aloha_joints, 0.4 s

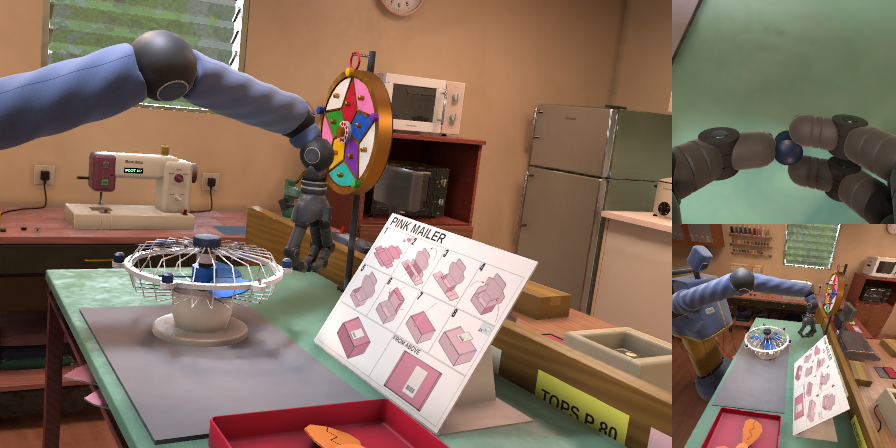R joints 116 -3 -123 62 -72 39 106, 921 115 952, 0 0 -100, 68 73 0, 7, tips 0 -16 159, 15 13 160, -15 14 160. Torso joints 532. Base. Camera 639 -1498 1333, 20 97 -16, 98 -19 10
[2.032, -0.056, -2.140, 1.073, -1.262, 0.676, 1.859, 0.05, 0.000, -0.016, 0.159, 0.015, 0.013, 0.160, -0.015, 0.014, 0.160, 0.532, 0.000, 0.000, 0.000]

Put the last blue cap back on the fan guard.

[2.151, 0.030, -2.158, 1.185, -1.280, 0.740, 1.925, 0.00, 0.000, -0.013, 0.157, 0.015, 0.010, 0.159, -0.015, 0.009, 0.158, 0.532, 0.000, 0.000, 0.000]
